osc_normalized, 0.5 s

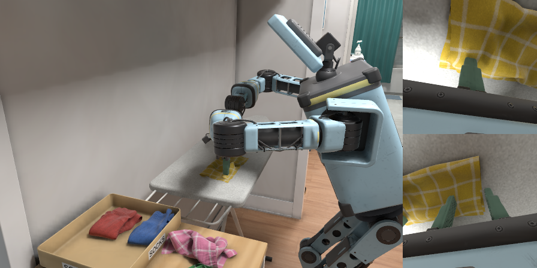R 456 -104 922, 0 5 -100, -14 -99 -4, 52. L 442 87 899, 1 -1 -100, -11 -99 1, 0. Base. Camera 181 1243 1466, 28 -90 -33, -95 -30 -1

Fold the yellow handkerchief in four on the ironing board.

[-0.049, 0.004, -0.114, 0.000, 0.000, 0.000, 0.06, 0.000, 0.000, 0.000, 0.000, 0.000, 0.000, 1.00, 0.000, 0.000, 0.000]
